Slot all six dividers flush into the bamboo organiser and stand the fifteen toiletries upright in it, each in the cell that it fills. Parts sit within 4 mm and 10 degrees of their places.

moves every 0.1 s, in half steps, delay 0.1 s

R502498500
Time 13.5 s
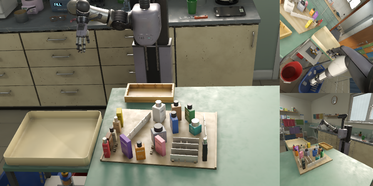C535 R410716671500600500485500401081t513490603i518589604m503590605r489590602e385697760

R502494500
R502484500e500486500
R502468500e500470500
R504450501e500454500
R504438501e502444498
R504436501e502442498
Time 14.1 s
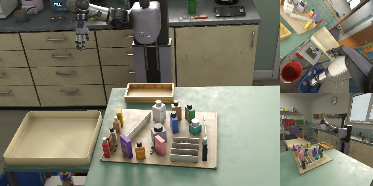C535 R410711671500600500485500401081t513490603i518589604m503590605r489590602e385693760

R502440500e500444500
R502442500e500446500
R502446500e500448500
R502448500e500450500
R502450500e500452502
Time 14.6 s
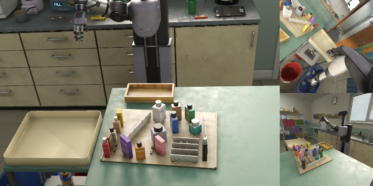C535 R410698671500600500485500401081t513490603i518589604m503590605r489590602e386681759

R502450500e500452502
R502452500e500452500
R502452500e498452500
R504460501e496454501
R504472501e496468501
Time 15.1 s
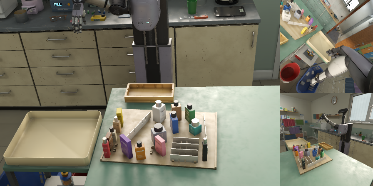C535 R410688671500600500485500401081t513490603i518589604m503590605r489590602e386670759

hold
R502496500
hold
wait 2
Rt500504501i500495501m500495500r500495500
Rt500512501i500488501m500488500r500488500
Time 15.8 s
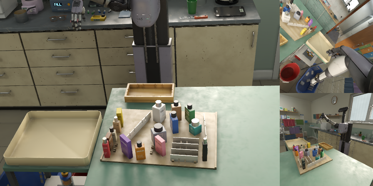C535 R410685671500600500485500401081t513490603i518589604m503589605r489590602e385666760

Ri500487501m500488500r500488500
Rt500512500i500489500m500488500r500489500
Rt500511500i500489500m500488500r500488500
Rt500512500i500490500m500488500r500488500
Rt500512500i500489500m500488500r500488500
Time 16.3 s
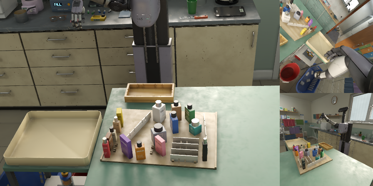C535 R410685671500600500485500401049t513508605i518569606m503570605r490570602e385666760

Rt500511500m500489500r500490500
Rt500505500i500494500m500495500r500495500
Rt500503500i500496500m500497500r500497500
Rt500503499i500496499m500498499
Rt501512497i500492498m500495499
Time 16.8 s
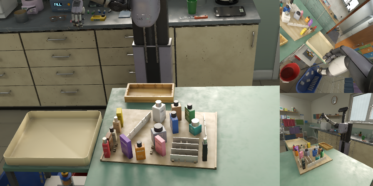C535 R410685671500600500485500401027t513519605i518558606m503559605r490559602e385666760

Rt500503499i500498499m500499499
Rt501508498i500496499m500498499
Rt499495502i500504501m500502501
hold
hold
Rt500498500
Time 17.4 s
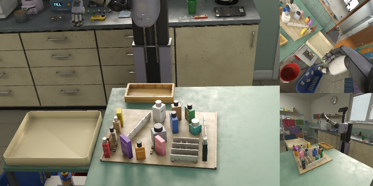C535 R410685671500600500485500401021t513523604i518556605m503557605r490559602e385666760

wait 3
R504498501
hold
hold
R504498501
hold
hold
B500500501
B502500506
B506499516
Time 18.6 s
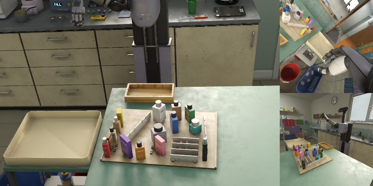C535 R410685671500600500485500401024t512521604i518557605m503557605r490559602e385666759

B511499527
B515499538
B518499548
B521499557
B524499564
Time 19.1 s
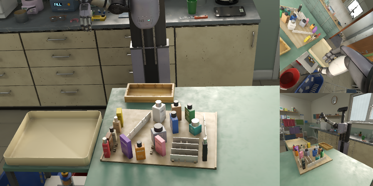C535 R424685655500600500498500400024t512521604i518557605m503557605r490559602e387666742

B527499571
B529499576
B530500579
B530500581
B530500582
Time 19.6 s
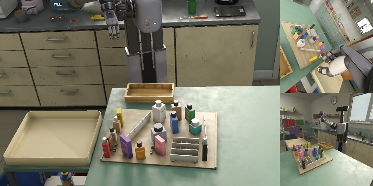C535 R460685627500600500525500403024t512521604i518557605m503557605r490559602e400666703

B530499580
B529499577
B527499573
B525499568
B523499560
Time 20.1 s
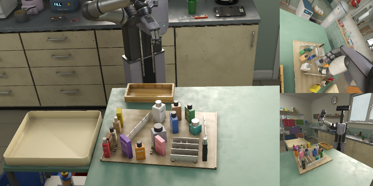C535 R504685610500600500552500414024t512521604i518557605m503557605r490559602e425666665

B520499552
B516499543
B512499533
B508500522
B504500511
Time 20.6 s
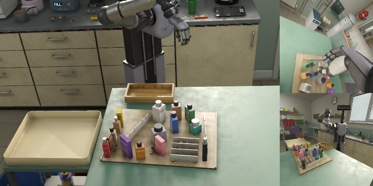C535 R531685606500600500565500424024t512521604i518557605m503557605r490559602e446666646

hold
hold
hold
R502498502
hold
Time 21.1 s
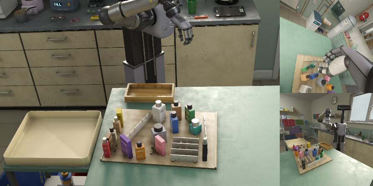C535 R532685607500600500566500425024t512521604i518557605m503557605r490559602e449666644

hold
hold
R496522513500492498500
R490552523503484494500
R482592538503474492500
R474618548506466489500
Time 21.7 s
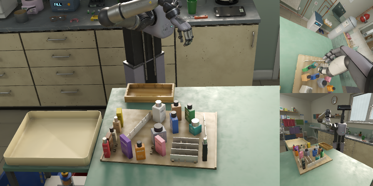C535 R532688608501600501568500427024t512521604i518557605m503557605r490559602e446669644

R472636558508462489500
R472636558508460487500
R478618551508466489500
R483594542506472491500
R486580536505476495500
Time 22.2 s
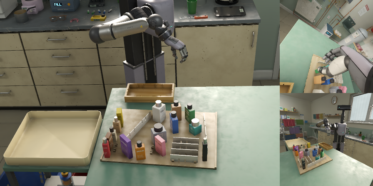C535 R526715619509599507585496447024t512521604i518557605m503557605r490559602e433691647

R486580534507476495500
R481598540509472495500
R476620549509466491500
R475636555511462492500
R475638557511462492500
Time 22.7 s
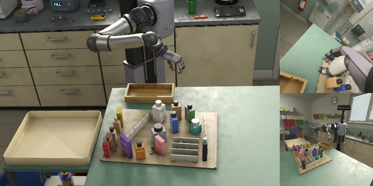C535 R522735627511598514594494465024t512521604i518557605m503557605r490559602e427705654

R478622547509466493500
R484598536507474495500
R490560523504484499500
hold
hold
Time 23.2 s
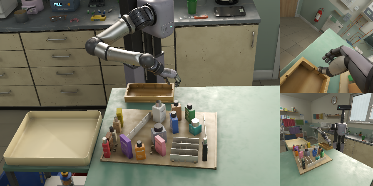C535 R518759637512597523599491487024t512521604i518557605m503557605r490559602e423711660

R502500502500500500500
hold
hold
R502520500
R504542499
R504556499
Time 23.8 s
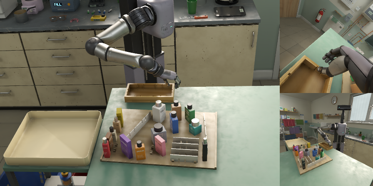C535 R517762637512597523599491487024t512521604i518557605m503558605r490559602e423711660

R504556499
R502538500
hold
hold
hold
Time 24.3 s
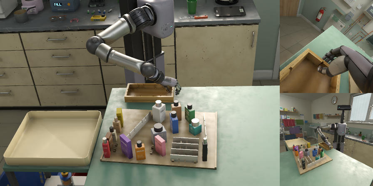C535 R518770637512597523599491487024t512521604i518557605m503558605r490559602e425708656

Rt500504500i500496500m500495500r500495500
Rt500505500i500495500
Ri500495500m500494500r500494500
Rt500504500i500495500m500494500r500494500
Rt500504500i500495500m500494500r500494500
Rt500504500i500495500m500494500r500494500
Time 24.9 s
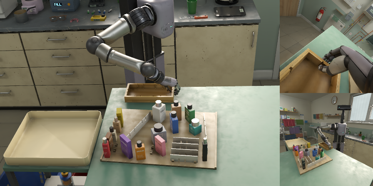C535 R518770637512597523599491487012t513526604i518552605m503551606r490552602e425708656

Rt500504500i500495500m500499499
Rt500501500i500499500m500498499r500498499
Rt502515494i499492496m500494497r500496498
Rt504528486i499484492m501490495r501494498
Rt505535479i499479489m501487493r501493497
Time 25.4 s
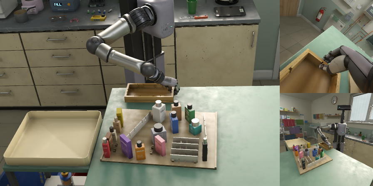C535 R518770637512597523599491487005t513530604i517547605m503548606r489548603e425708656

Rt505534480i499480490m501488494
hold
hold
hold
hold
R504500501
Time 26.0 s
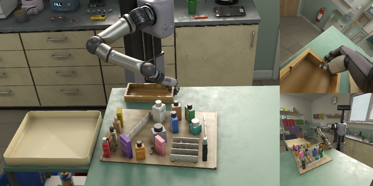C535 R518770637512597523599491488004t513531604i517547605m505547605r489547602e425708656

R519498497
R536498492500500500500
R559498483e581394414
R579498476
R595500477
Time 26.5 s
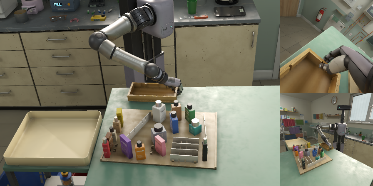C535 R524770635512596524599491488004t513531604i516547605m505547605r489546602e432699648

R603498478
R604498480
R606498481
R606498481
R607496479
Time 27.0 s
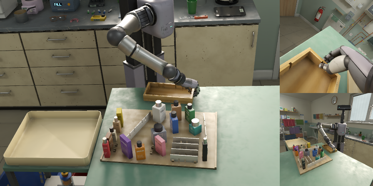C535 R545770630511596524599491488003t514531604i516547605m505546605r490545601e456687634

R605496479498502500500
R603496476498504500500t502534480r501497499
R601496474
R600498470500504498500
R598496467i500479490r500497499
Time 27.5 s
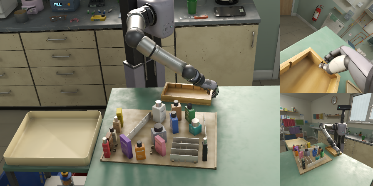C535 R567770624512597523599491487003t514531604i516547605m505546605r490545602e477689630

R597496463500504498500
R593496464498504500500
R585496465498504500500
R570496471
R553496476
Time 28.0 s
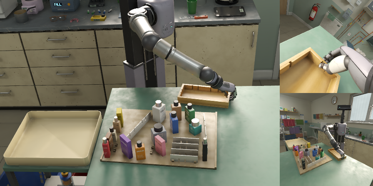C535 R587770617512596523598491484004t514531604i517547605m505546605r490545602e495696632

R531496487500502500500
hold
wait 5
R498496502
hold
Rt501534480i499478489
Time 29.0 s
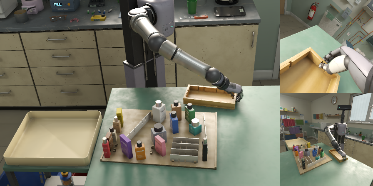C535 R592770614513596523598491483004t514531604i517547605m505546605r490545602e502699634

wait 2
R515496494
R533496485
R544496481
R544498481
R530496489
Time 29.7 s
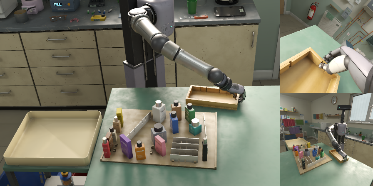C535 R596770611513596523598491483004t514531604i518547605m505546605r490545602e507702636

hold
R504496501498500500500
R500496502
hold
hold
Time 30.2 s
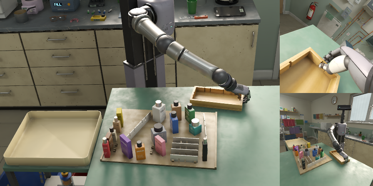C535 R600770610513597523598491483004t514531604i518547605m505546605r490545602e512704638

Rt499519492i499489495m499495498r500499500
Rt500499500i500499500m500499500r500499500
Rt500499500i500501500m500501500r500501500
Rt500498500i500503500m501503500r500503500
Rt500498499i500504499m501504499r500505500
Rt500495500i500506500m500507500r500508500
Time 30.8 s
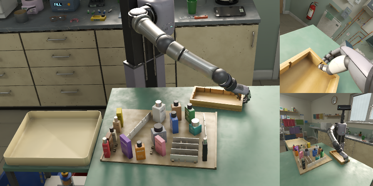C535 R600770610513597523598491483009t514527604i517550606m505549605r490547602e512704638

Rt499496500r500508500
Rm499504500
Rm499501500
hold
R499488504m499500500
R499470504
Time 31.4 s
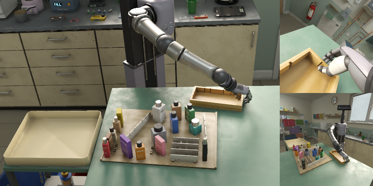C535 R600770610513597523598491483019t513523604i517555606m504555605r489556602e512704638

R500440502
R500410502
R500386502
R499370504e481426493
R500368502
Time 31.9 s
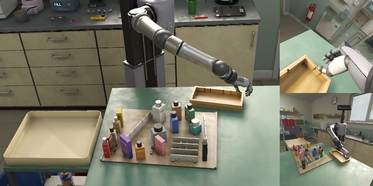C535 R600757610513597523598491483019t513523604i517555606m503555605r489556602e509695637

R499372504
R499388504
R499412504
R499442504
R500470502
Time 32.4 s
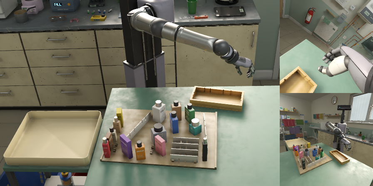C535 R599732610513597523598491483019t513523604i517555606m503555605r489556602e506681637

hold
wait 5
R501498504
hold
hold
Rt499499501i500501500m500501500
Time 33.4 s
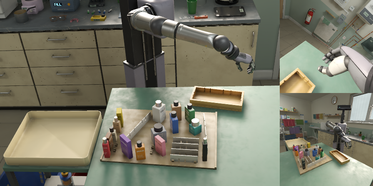C535 R600728610513597523598491483019t513523604i517555606m503555605r489556602e506680638

Rt499492502i501510502m500506501r500496498
Rt499481502i502520502m501517502r501485487
Rt500472499i502528499m501527501r502477469
Rt501475497i502522497m502527499r502484462
Ri501513497m501518498r501494472
Rr500500486
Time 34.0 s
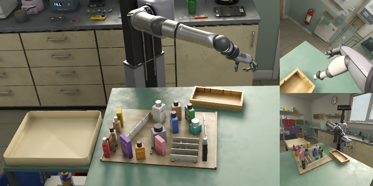C535 R600728610513597523598491483073t512497605i520584606m504581607r491533572e507680638

Rt500497499
Rr500501496
hold
R499500504
R500502500498502500500
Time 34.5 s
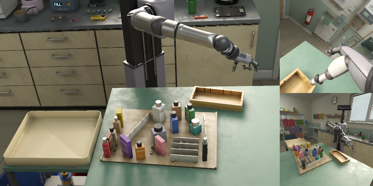C535 R600728610513597523598491483081t513490603i520589604m505589605r492534556e507680638

R499506492494506499500
R501510480488510498500
R499514471484514497500
R498518461479516495500
R496520453473518492500
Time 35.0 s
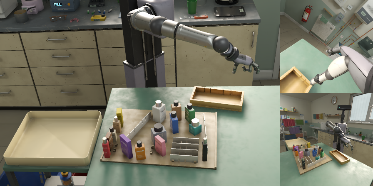C535 R600730607515597517597489479081t513490603i520589604m505589605r492534555e506679637

R493522444467520489500
R490520438464522486500
R486516435462520484500
R482512436459518479500
R475506441457512475500
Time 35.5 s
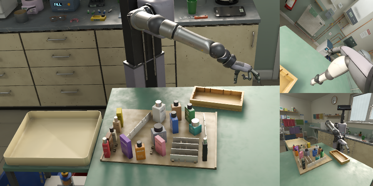C535 R598735593523597492592475469081t513490603i520589604m505589605r492534555e504678637

R470502450458506471500
R464496460458500469500e476488496
R454494472461494467500e480482499
R440498484467486466500e483476503
R411508484478484472500e481476503
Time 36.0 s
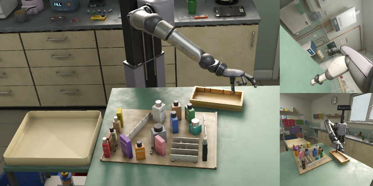C535 R592735581542583463582448477081t513490603i520589604m505589605r492534555e499675636

R381520469490490486500e483478503
R352528448502498502500e485476506
R335524433508506515500e487474508
R323512431511512520500e488470510
R318498434513516522500e490470511
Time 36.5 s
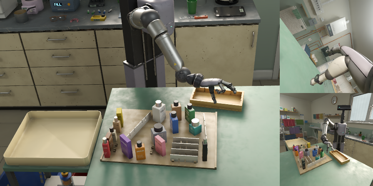C535 R567739572550576459579440486081t513490603i520589604m505589605r492534555e496670637

R315486444515518523500e490470513
R314482458516518525500e492474513
R315484476518518527500e496476512
R322486496518516529500e498478512
R330486509515514531500e504482511
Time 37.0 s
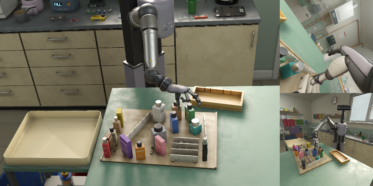C535 R527738561532588464585457471081t513490603i520589604m505589605r492534555e493664640

R343482519516514529500e507486509
R356476525514514527500e507488509
R372472528512514524500e507488509
R388468528511512522500e507492507
R406466527509512518500e507492507
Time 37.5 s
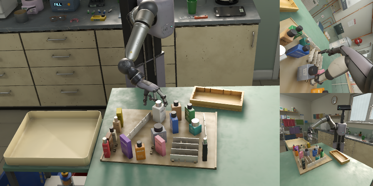C535 R493735565510596472588478458081t513490603i520589604m505589605r492534555e494660642

R425470524508510513500e505494505
R442474521507510509500e503496505
R459480516505508507500
R476488510
R489492506502502502500
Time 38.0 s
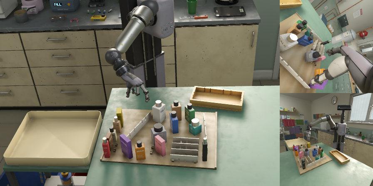C535 R476729569499597477586489450081t513490603i520589604m505589605r492534555e495659643

R497496504
hold
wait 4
R500516502t500507502i500497501m500497500
R499540504t500517502i500488501m500488500
R497574504t500516501
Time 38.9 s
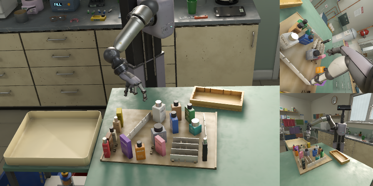C535 R475729570498598478586491450081t513491603i520588605m505589605r492534555e495659643

R497600504500500502500t500511500i500490500m500489500
R498614502t500509500i500491500m500488500
R500614502t500513500i500490500m500488500
R502594502t500514500i500491500m500488500
R499570504i500489500m500488500
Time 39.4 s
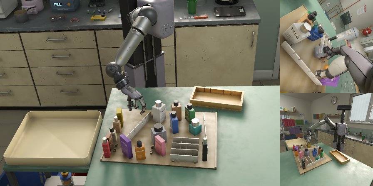C535 R474749570497598478586491450045t513512605i520570606m505569606r492534555e493668637

R501538504t500510500i500487500m500487500
Rt500504500m500494500
R502502502t500504499i500493499m500494499
Rt500504499i500496499
Rt501510497i499494498m500494498r500500498
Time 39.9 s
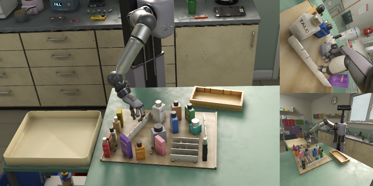C535 R474759570497598478586491449017t513525605i520554606m505555605r492534555e492673635

Rt500502500i500498500m500499500r500499500
R500510502t500497501i500502501m500501501r500500501
R500530502t499496501i500502501
R500548502i500501500
R500556502
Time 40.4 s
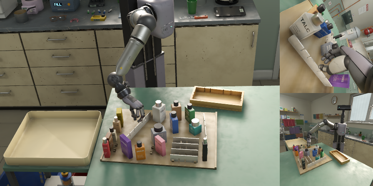C535 R474761570497598478586491450012t513527604i520552605m505552605r492534556e491675634

R502546502
hold
R502510502
hold
hold
